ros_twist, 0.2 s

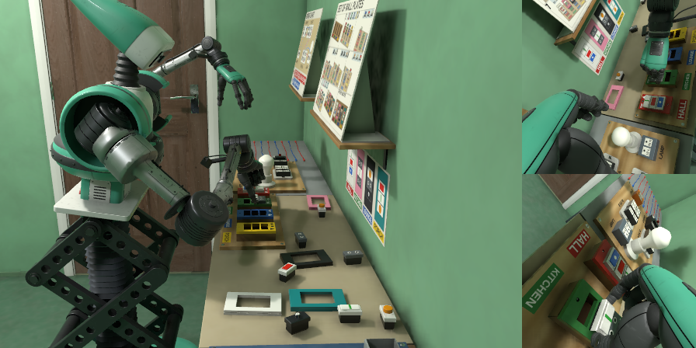R 391 112 58, 31 1 -95, -1 100 1, 26, tips 15 18 125, 15 72 125, 7 45 62, -10 42 56, -22 42 51. L 320 369 302, 2 0 -100, -71 70 -1, 96, tips 15 12 123, 21 -106 124, 4 -106 125, -13 -107 122, -28 -104 102. Base. Camera 369 -1270 546, 3 96 -29, 100 -3 0

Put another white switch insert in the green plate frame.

right_twist: {linear: {x: -0.001, y: 0.001, z: -0.010}, angular: {x: 0.00, y: 0.00, z: 0.00}}
right_gripper: {position: 0.025}
right_thumb: {thumb_x: -0.004, thumb_y: -0.048, thumb_z: 0.006}
right_index: {index_x: -0.006, index_y: 0.045, index_z: 0.008}
right_middle: {middle_x: 0.000, middle_y: 0.000, middle_z: 0.000}
right_ring: {ring_x: 0.000, ring_y: 0.000, ring_z: 0.000}
right_little: {little_x: 0.000, little_y: 0.000, little_z: 0.000}
left_twist: {linear: {x: 0.000, y: 0.000, z: 0.000}, angular: {x: 0.00, y: 0.00, z: 0.00}}
left_gripper: {position: 0.096}
left_thumb: {thumb_x: 0.000, thumb_y: 0.000, thumb_z: 0.000}
left_index: {index_x: 0.000, index_y: 0.000, index_z: 0.000}
left_middle: {middle_x: 0.000, middle_y: 0.000, middle_z: 0.000}
left_ring: {ring_x: 0.000, ring_y: 0.000, ring_z: 0.000}
left_little: {little_x: 0.000, little_y: 0.000, little_z: 0.000}
cmd_vel: {linear: {x: 0.000, y: 0.000}, angular: {z: 0.00}}
